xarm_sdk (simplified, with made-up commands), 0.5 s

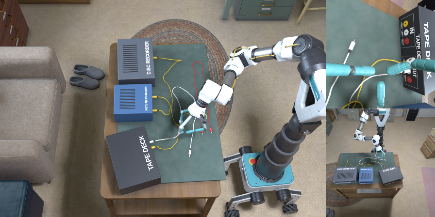R 581 -28 125, 44 34 -83, 88 -38 30, 23, tips 0 -18 167, 15 9 167, -16 9 167. Base. Camera 795 769 1785, -7 -50 -86, -99 10 2
arm.set_servo_cartesian([580.8, -27.8, 125.4, 160.0, -27.6, 76.3])
arm.set_gripper_position(112)
arm.move_thumb(0.0, -17.6, 167.0)
arm.move_index(15.3, 9.0, 167.1)
arm.move_middle(-16.0, 9.4, 167.0)
base.move(0.0, 0.0, 0.0)

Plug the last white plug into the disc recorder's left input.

arm.set_servo_cartesian([565.0, -17.7, 115.6, 161.8, -25.0, 83.9])
arm.set_gripper_position(105)
arm.move_thumb(0.0, -17.0, 168.0)
arm.move_index(15.5, 8.4, 168.0)
arm.move_middle(-14.9, 9.0, 168.0)
